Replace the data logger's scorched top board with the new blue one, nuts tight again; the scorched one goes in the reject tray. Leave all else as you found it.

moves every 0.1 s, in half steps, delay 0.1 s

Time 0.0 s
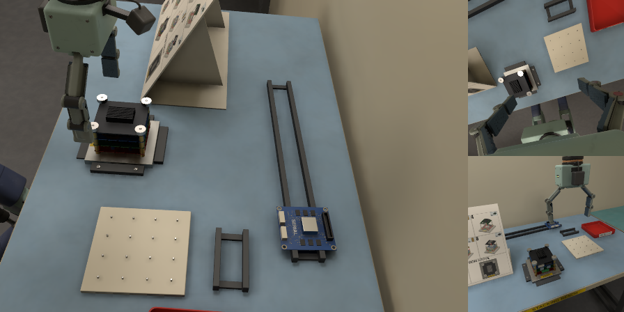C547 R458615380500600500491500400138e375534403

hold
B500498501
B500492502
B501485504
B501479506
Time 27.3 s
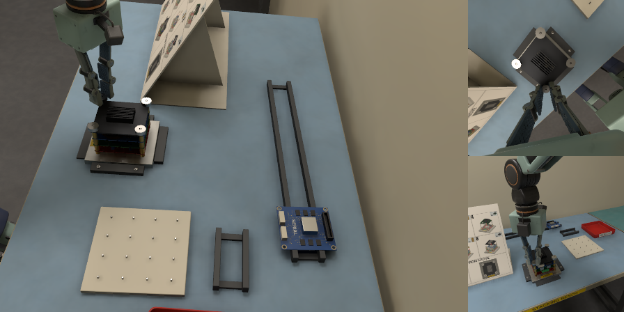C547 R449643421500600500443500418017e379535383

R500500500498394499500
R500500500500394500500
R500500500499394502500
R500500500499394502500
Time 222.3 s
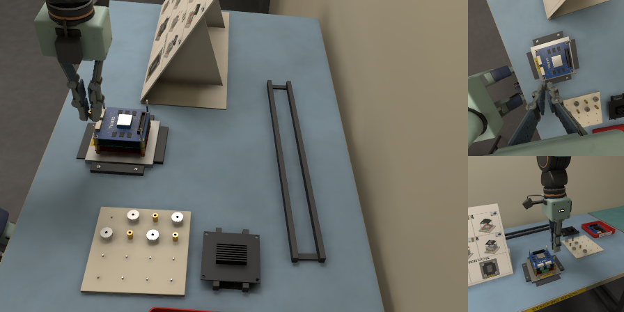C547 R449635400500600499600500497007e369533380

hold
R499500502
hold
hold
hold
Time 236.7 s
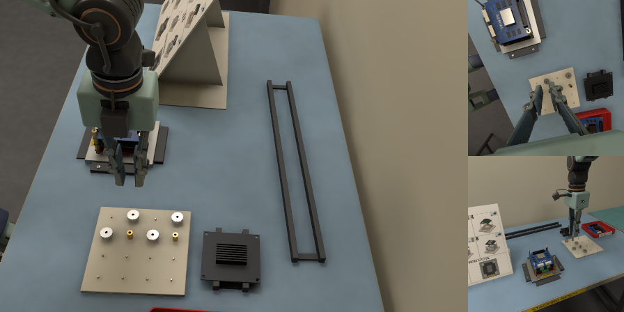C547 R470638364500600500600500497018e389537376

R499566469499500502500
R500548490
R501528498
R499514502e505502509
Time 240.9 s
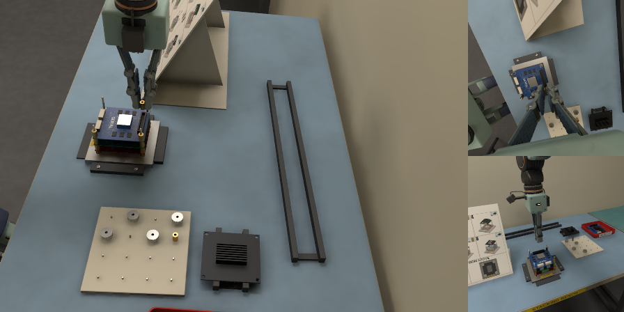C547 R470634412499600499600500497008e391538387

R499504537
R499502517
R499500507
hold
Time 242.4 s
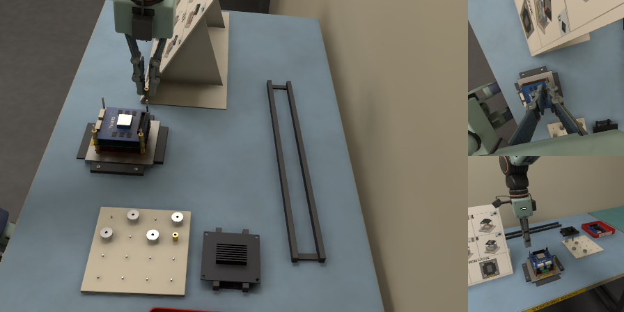C547 R471637422496600500600504497008e396541391

R500510500
R500510500
R500510500
R500510500
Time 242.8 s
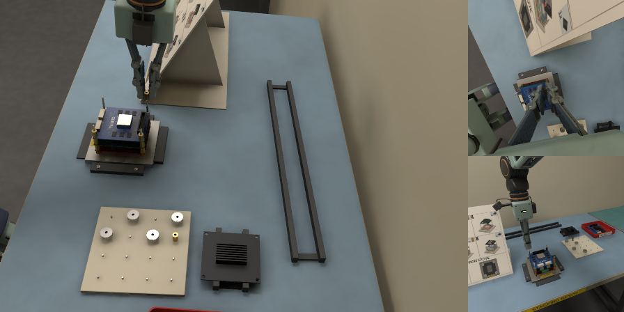C547 R471640422496600500600504497008e397541391

R500510500
R500510500
R500510500
R503510500
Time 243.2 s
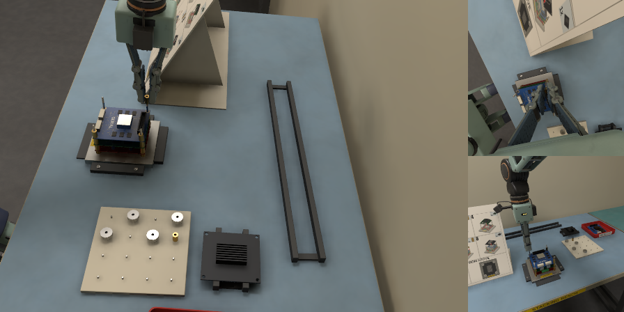C547 R471642422496600500600504497008e397541391

R503510500
R501510498
R501510498
R500508500501500498500
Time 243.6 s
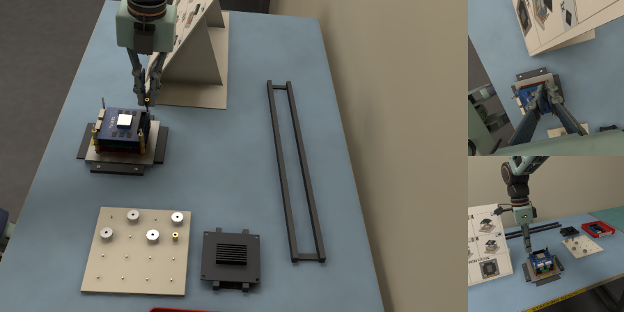C547 R471644422495600500600505497008e398542391

R500508500501500496500
R498510499499500494500
R497510500499500494500
R497510500
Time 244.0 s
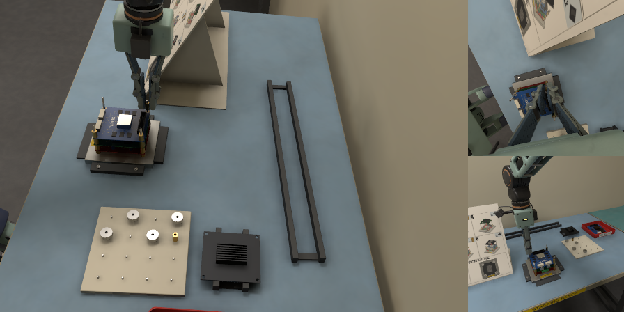C547 R470646422499600500600501497008e397541391

R500510500
R500508500
hold
hold
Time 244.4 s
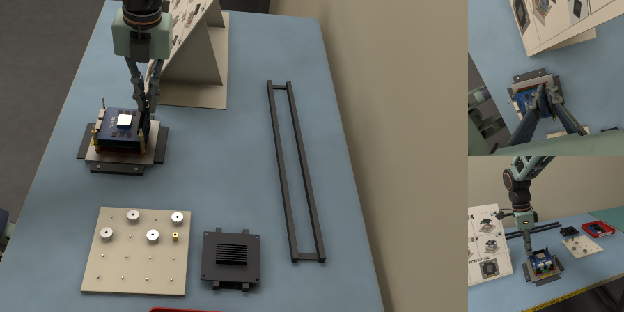C547 R470648422499600500600501497008e397541391

R500500500500500500510
hold
hold
hold
R500498500
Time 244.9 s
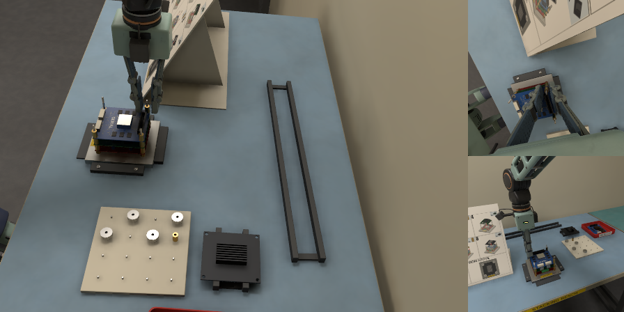C547 R470648422499600500600501497018e397541391

R500490500
R500480500
R500474500
R501470496
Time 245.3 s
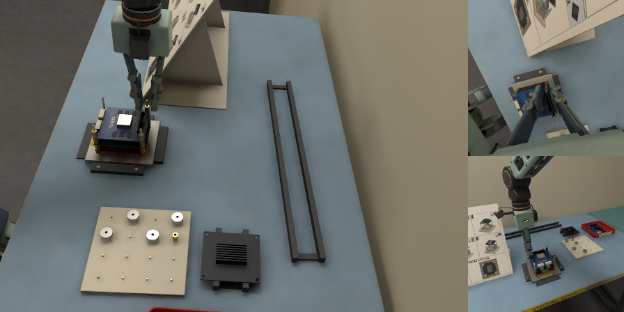C547 R470646422500600500600500497018e396541391

R507466478
R514464453
R523476424
R527492407
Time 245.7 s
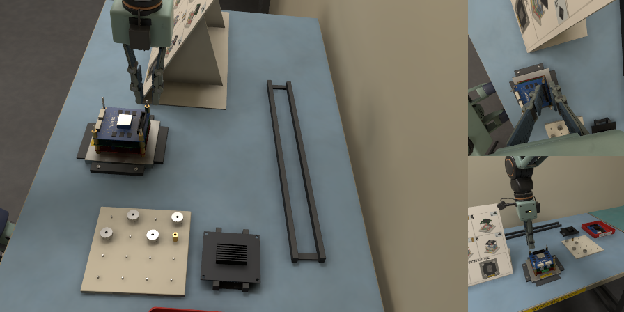C547 R472638416500600500600500497018e394540389

R530500396500500500500
R528502398
R528502398
R530500396e518506483
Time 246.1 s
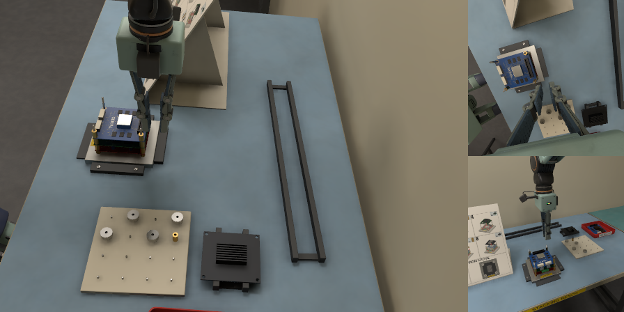C547 R477637398500600500600500497018e396540383

R530500396
R530502399
R530510399
R527520407
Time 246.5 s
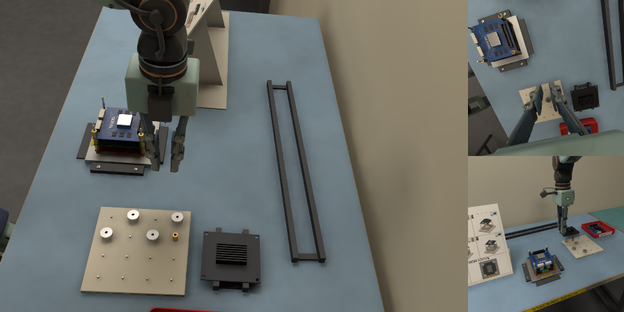C547 R484637372500600501600500497018e401542378

R521544428
R514564453
R506558479
R502538494
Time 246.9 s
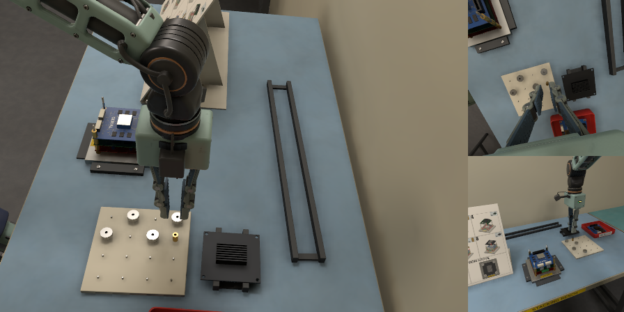C547 R489647356499600501600501497018e409546373

R500518503
R499508502
R500502500
hold
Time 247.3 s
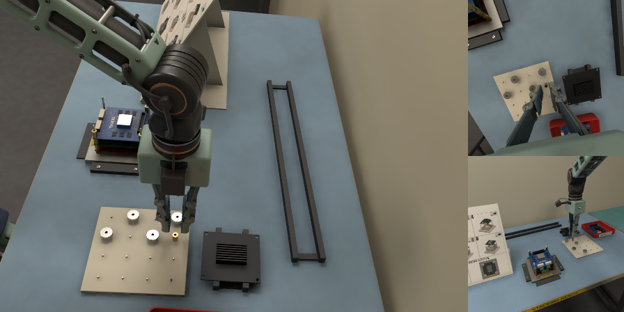C547 R489652355500600500600500497018e410547373

hold
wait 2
R499516502
R499532502
R500536503
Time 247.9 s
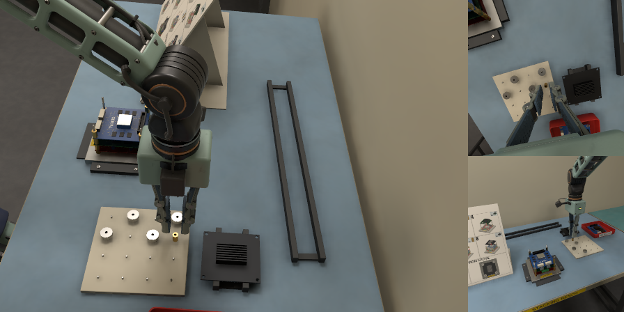C547 R489653355500600500600500497018e411548373

R500528500
R500516500
hold
hold
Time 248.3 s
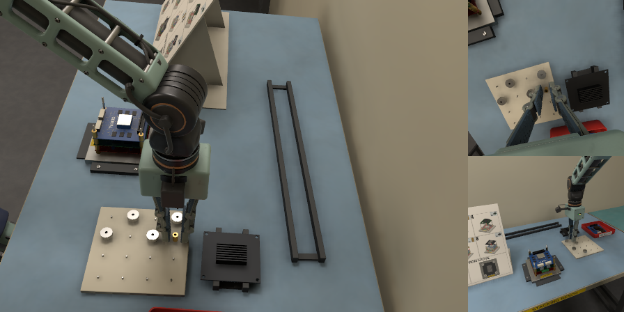C547 R489660355500600500600500497018e413549372

R500498500500500500482
hold
R500500500
hold
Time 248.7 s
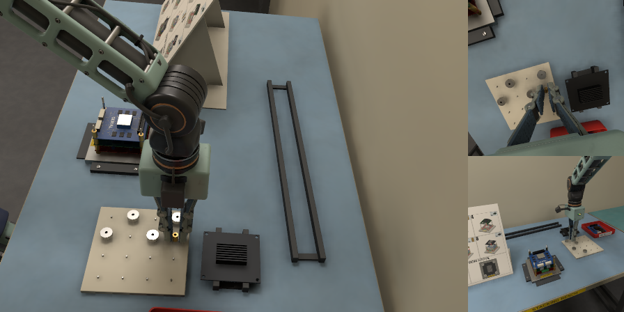C547 R489659355500600500600500497009e413549372

hold
hold
hold
hold
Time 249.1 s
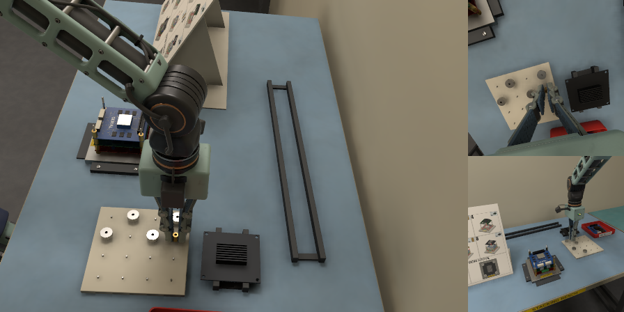C547 R489659355500600500600500497008e413549372

R500486500
R500470500
R500446500
R498426503
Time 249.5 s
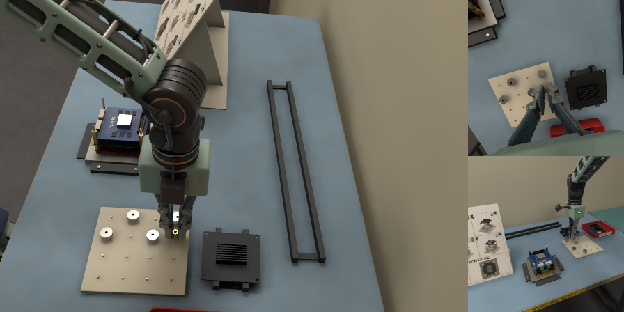C547 R489656355500600500600500497008e412548373

R488414519
R478414538
R463440560
R452468579
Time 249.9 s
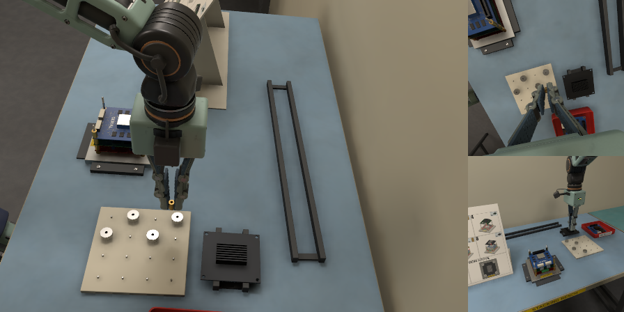C547 R486639360500600500600500497008e403543374

R446488590
R445496591
R445500591
R445500591
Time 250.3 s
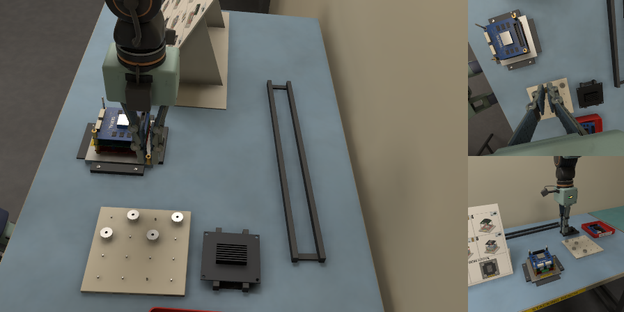C547 R475634378500600500600500497008e391538379

R445502594
R446500592
R446500590
R444500588
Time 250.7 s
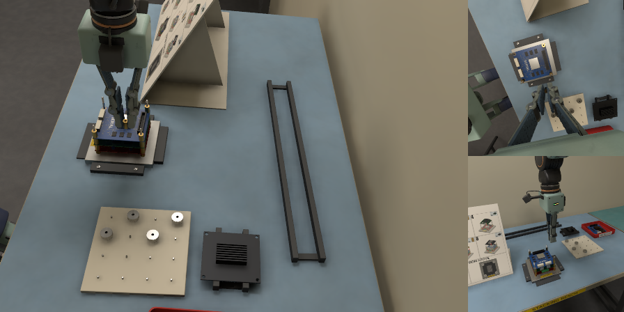C547 R463634399500600500600500497008e382535382

R448500586
R454500578
R466502554
R481502531
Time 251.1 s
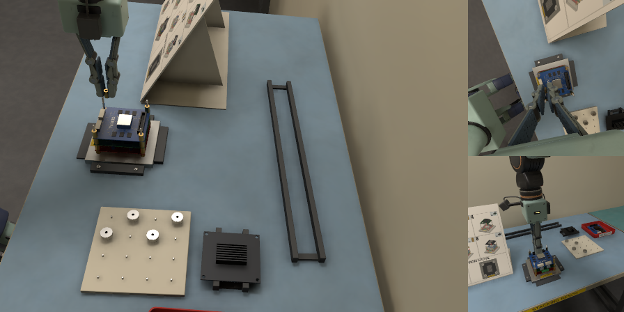C547 R452634418500600499600500497008e377534384

R491502515
R497502508
hold
hold
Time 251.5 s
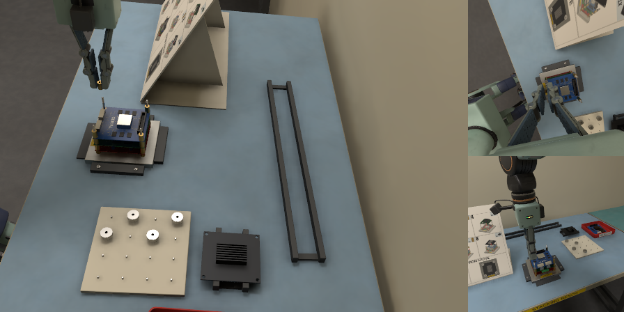C547 R449635422500600500600500497008e376534384

hold
R500500500
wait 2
R500502500500500497500
R500504500499500494500
R497506500499500494500
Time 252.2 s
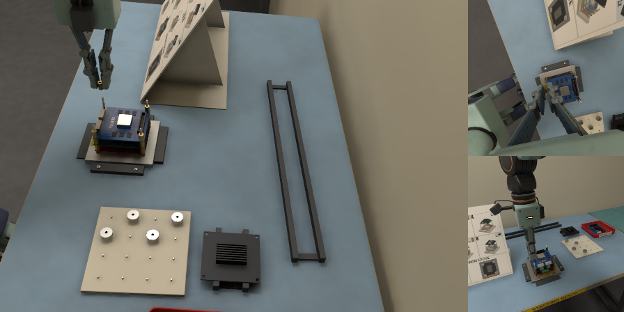C547 R449635422501600500600499497008e376534384

R497510500501500496500
R500510500501500496500
R500510500
R500510500
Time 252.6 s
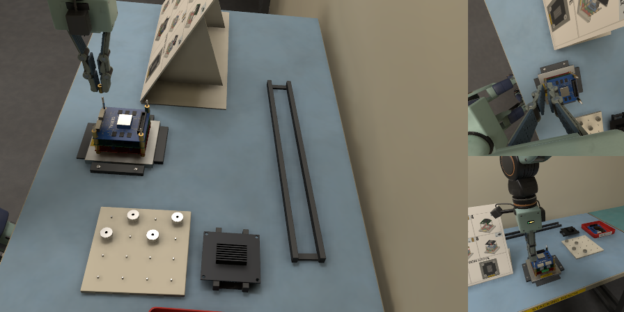C547 R448637422504600500600496497008e374534384

R500510500
R500510500
R500510500
R500512500
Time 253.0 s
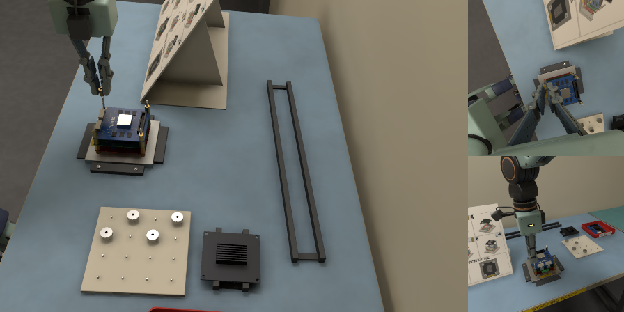C547 R449639422504600500600496497008e375534384

R500512500
R498510499
R497508500
R497508500
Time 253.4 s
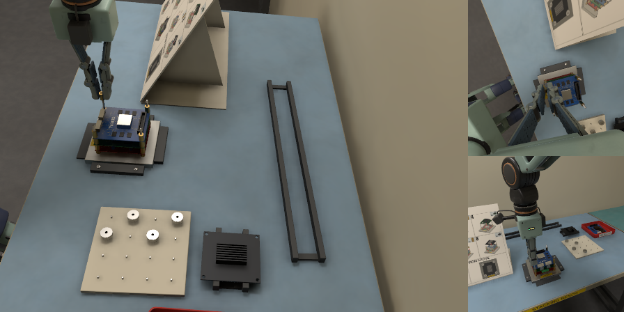C547 R448642422505600500600495497008e376534385

R497510500
R497512500
R497510500
R498510499500500503500
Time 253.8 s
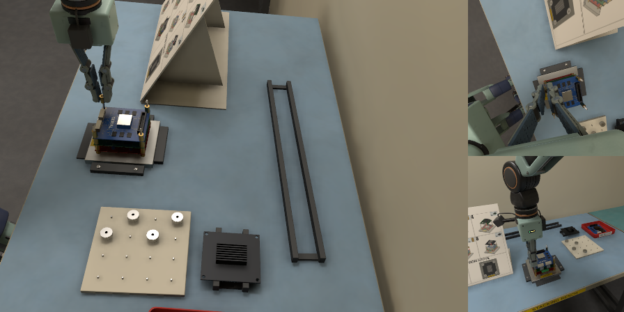C547 R448644422505600500600495497008e376534385

R500510500499500504500
R500510500499500507500
R500510500499500507500
R501510498
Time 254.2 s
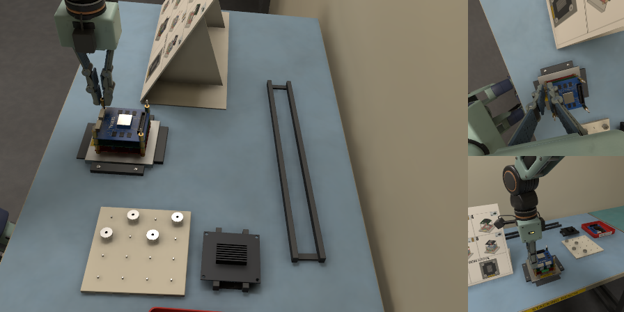C547 R449646422501600500600499497008e379535386

R500510500
R500508500
hold
hold
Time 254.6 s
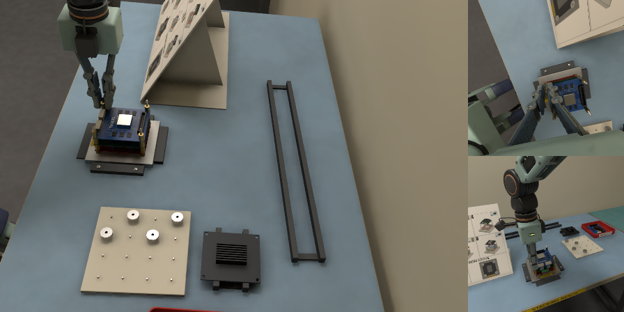C547 R449648422500600500600500497008e381535386

hold
R500500500500500500510
hold
hold
hold
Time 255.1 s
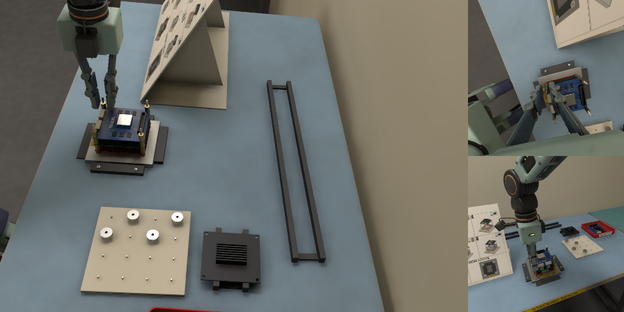C547 R449648422500600500600500497018e381535386

R500494500
R500484500
R500474500
R500470500
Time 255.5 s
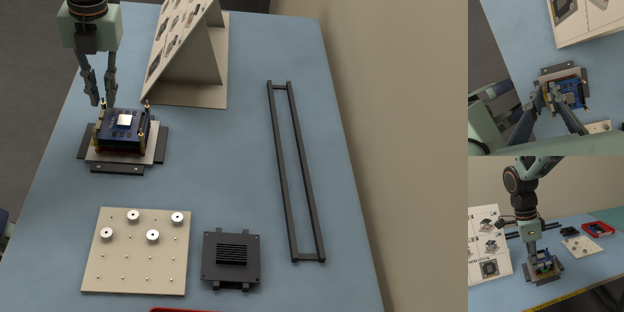C547 R449645422500600500600500497018e380535386

R507468491500506500540
R522464474500516500540
R540472455502528501540
R555488436500538500540
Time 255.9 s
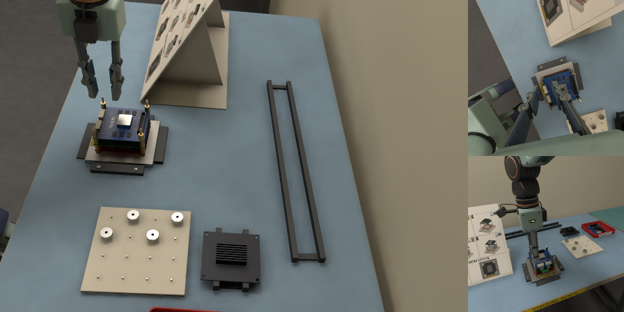C547 R451639420501600500600499491031e378534385

R563500425500544500540
R564502423500544500540
R563500425500544500533
R564500423498546499500
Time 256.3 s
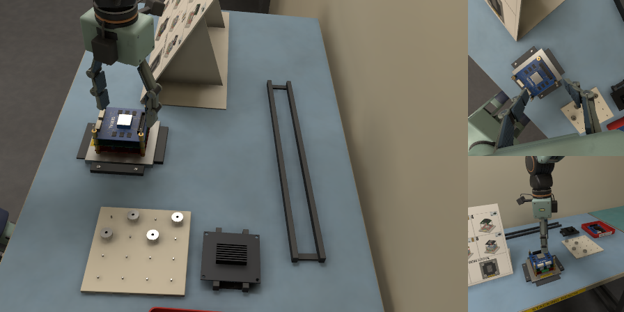C547 R465637402500600500590500457094e384536384

R563500425498546499500e544516502
R563500425498544499500
R562500427498544499500
R564500423500546500500
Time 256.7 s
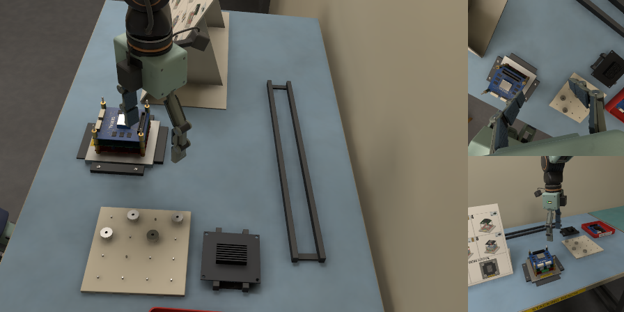C547 R479637386500600500570500429106e395539383

R564502423500544500500
R563502425498544499500
R562500427498544499500
R563500425500544497500
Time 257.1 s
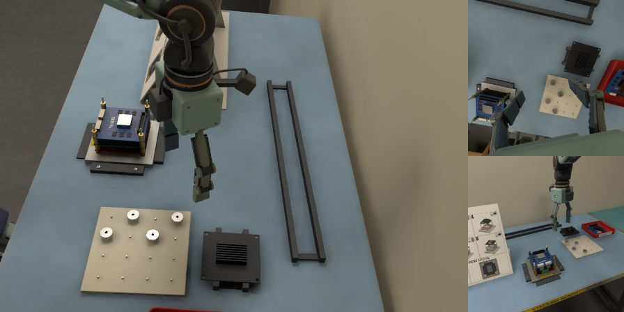C547 R493637369499600500542501409106e408546381

R564502423500544497500
R563502425498546499500
R557516433498540499500
R543538447498530499500
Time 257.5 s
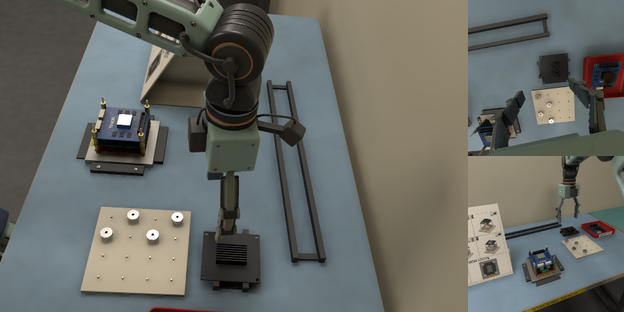C547 R507638352499600500508500400106e422556375

R527544468500520497500
R513536487
R502522497
R500512500
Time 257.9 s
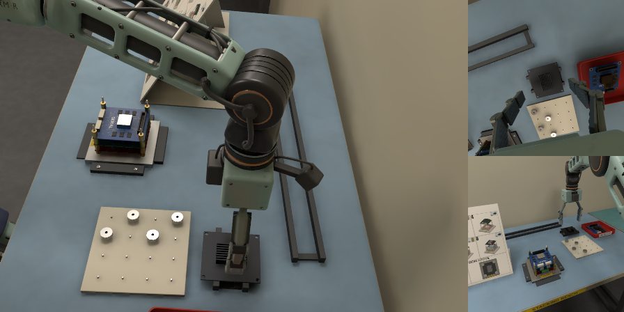C547 R512646346500600500496500400106e429564372

hold
hold
hold
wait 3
R500522500
